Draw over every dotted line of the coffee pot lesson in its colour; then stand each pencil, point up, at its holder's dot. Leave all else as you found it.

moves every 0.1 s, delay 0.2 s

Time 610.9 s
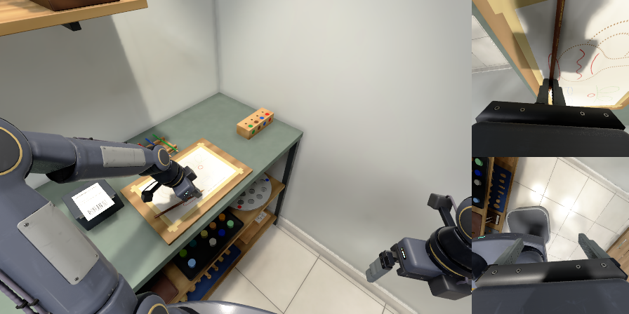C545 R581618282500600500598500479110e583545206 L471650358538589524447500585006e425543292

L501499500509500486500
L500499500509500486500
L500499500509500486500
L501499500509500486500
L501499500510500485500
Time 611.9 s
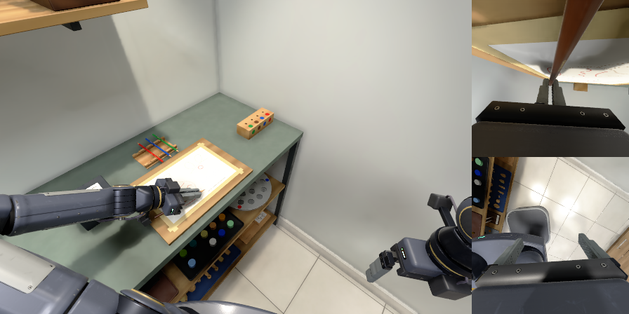C545 R581618282500600500598500479110e583545206 L471649358574548547446500584006e388571284

L501487499501501498500
L501487499499502502500
L499492499496504506500
L498496499494506511500
L497497499492508515500
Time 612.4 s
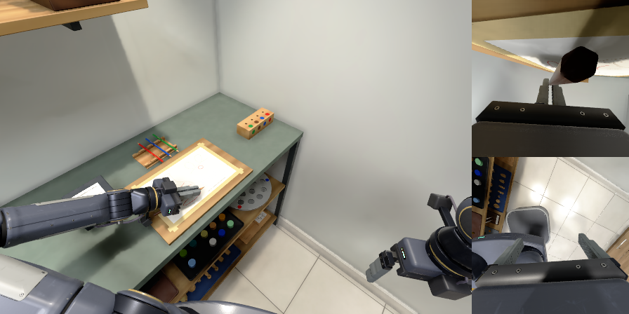C545 R581618282500600500598500479110e583545206 L471645358577541548447500585006e386574282

L496497499491509519500
L493497500490510521500
L491497502490511522500
L489497503491511522500
L487496503493511523500
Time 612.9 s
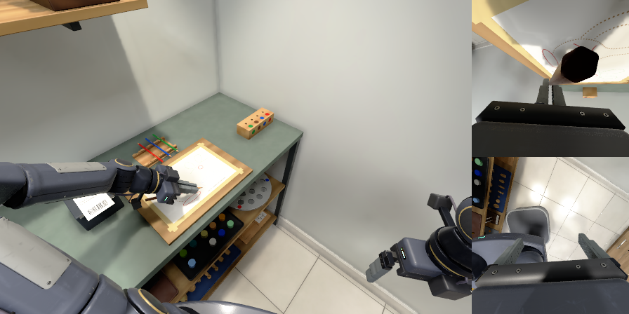C545 R581618282500600500598500479110e583545206 L469643358567568529461499592006e409550287

L486496504494512523500
L484497506495512523500
L483497508496512523500e508503516
L482496509498513522500
L480496511499514522500
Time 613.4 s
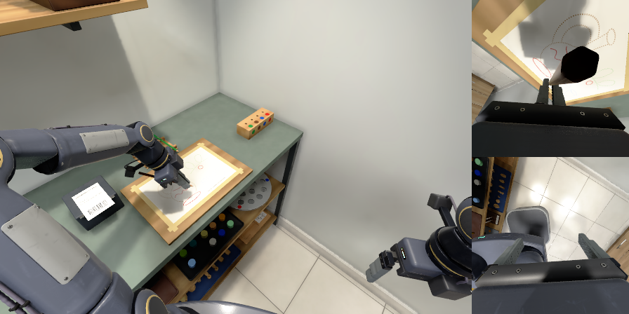C545 R581618282500600500598500479110e583545206 L461641361536593507482500598006e420546293

L478497512500516521500
L477497514501517520500
L476498516502518519500
L476498517503519518500
L476501518504520516500
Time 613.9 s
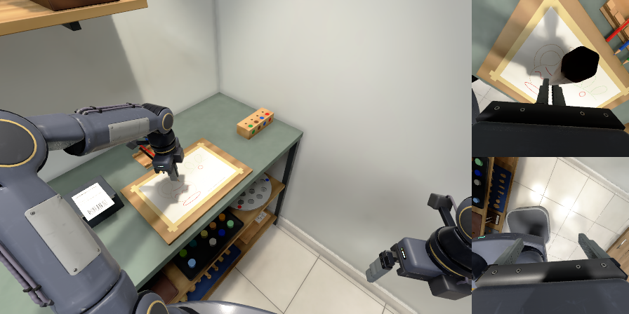C545 R581618282500600500598500479110e583545205 L450639367498600501510500600006e424548301

L478502519505521513500
L482504515504520509500
L486506511504518507500
L490506508503512504500
L494505505502507502500
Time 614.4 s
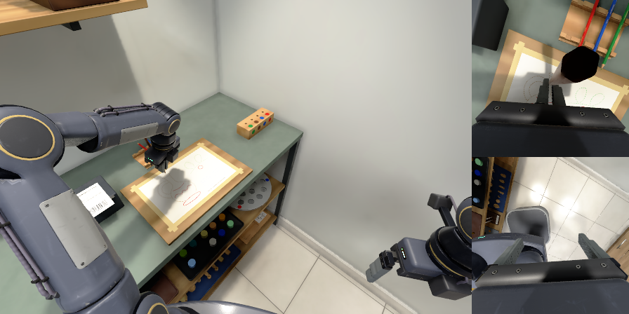C545 R581618282500600500598500479110e583545205 L438640377474596513546500589006e426549305

L497504502
hold
L500499499
hold
L500500499
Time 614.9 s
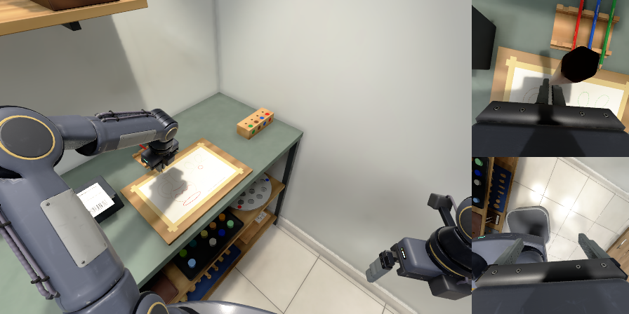C545 R581618282500600500598500479110e583545205 L435643380472594520557500582006e425550305

L499504499
L499509499
L499509500
L499507499
L500505499
L500504499
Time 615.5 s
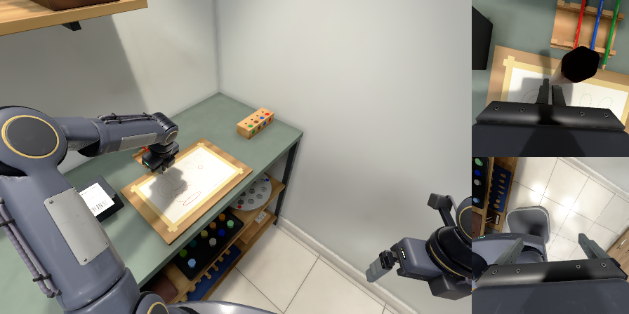C545 R581618282500600500598500479110e583545205 L435647380472594520556500583006e425551306

hold
hold
L500498499502500503500
L501495499504500506500e502498499
L502495498507500510500
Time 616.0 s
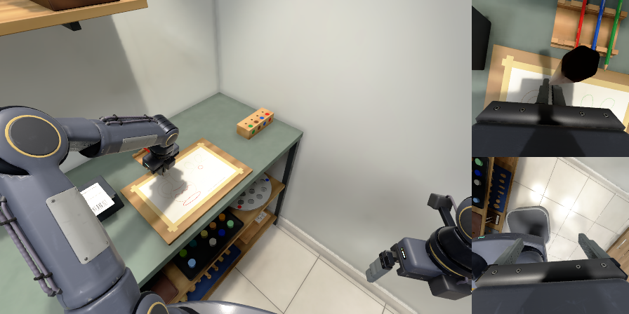C545 R581618282500600500598500479110e583545206 L435648380471594520556500583006e425551307

L502497497509500513500
L503499497510500515500
L503500497510500515500
L502500497510500516500
L502499497510500514500
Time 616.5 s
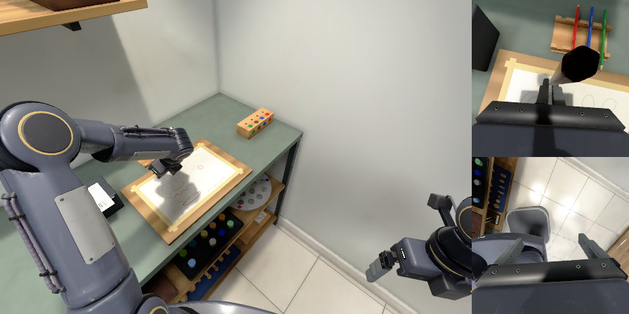C545 R581618282500600500598500479110e583545206 L436647379452581533557500583006e430550308

L502500498508500511500
L501501498505500507500
L500502499
L500504499501500501500
hold
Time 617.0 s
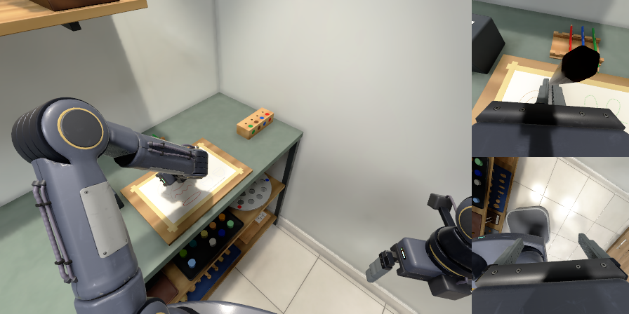C545 R581618282500600500598500479110e583545205 L437647378437565543557500582006e438552314

L500501499
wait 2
L502501501
L504502503
L505502504
L504502504
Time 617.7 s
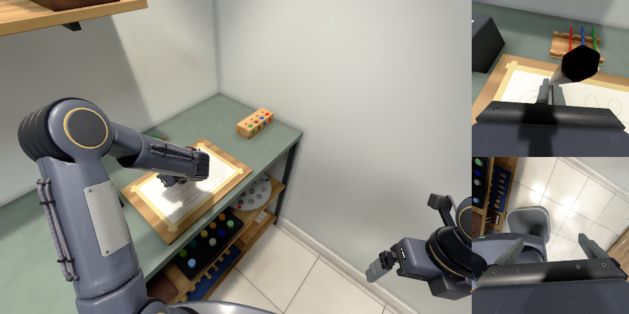C545 R581618282500600500598500479110e583545206 L437648379436564544557500582006e438552315

L504502504
L505502504
L505502504
L505502503
L506502503
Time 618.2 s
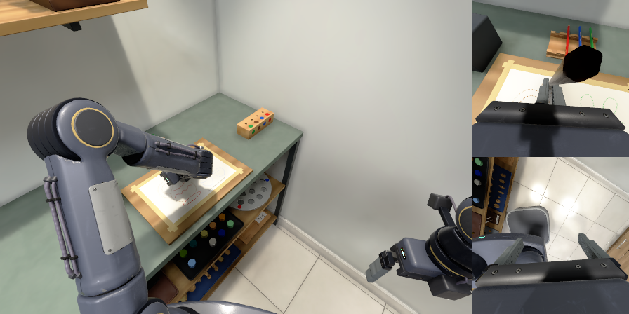C545 R581618282500600500598500479110e583545206 L439648381436563543556500583006e440553317

L506502502
L506502500
L505502499
L503502498
L502502496
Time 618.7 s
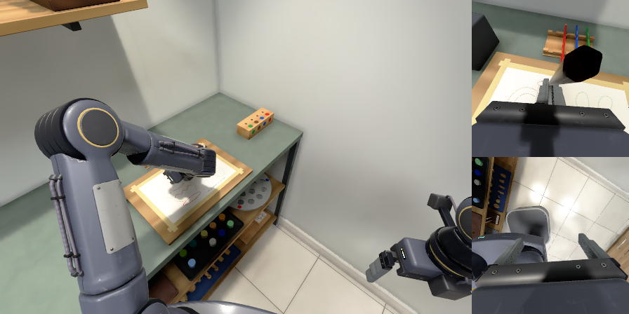C545 R581618282500600500598500479110e583545206 L441648382436563544556500583006e441554318

L502502494
L501502493
L500502493
L498501494
L498499496
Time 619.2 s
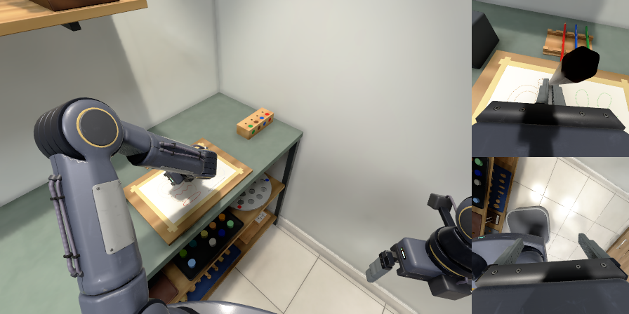C545 R581618282500600500598500479110e583545206 L442648381436563545557499582006e441554317

L498496498
L493495498
L487495497
L488499497
L493502498
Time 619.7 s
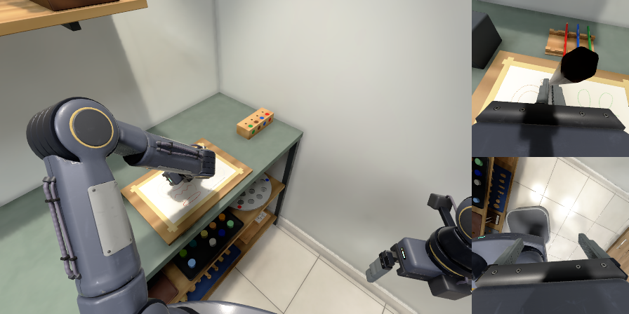C545 R581618282500600500598500479110e583545205 L441647379437564544557500582006e440552316

L498504499
L499504498
L498503496
L497502494
L496502493
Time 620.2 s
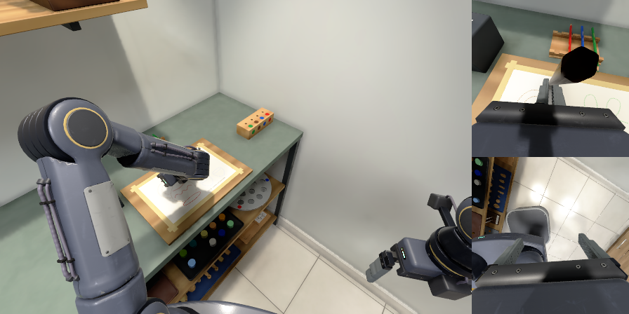C545 R581618282500600500598500479110e583545205 L437648379437564544557500582006e439552315

L497502492
L499502493
L501502495
L503502496
L504502497
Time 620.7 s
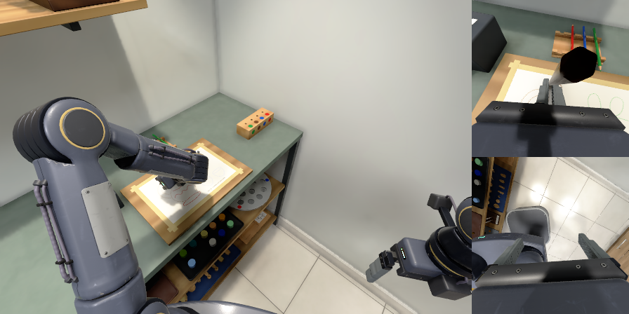C545 R581618282500600500598500479110e583545206 L437648377437563545557499582006e438551314

L505502499
L506502500
L507502502
L507502503
L506502504
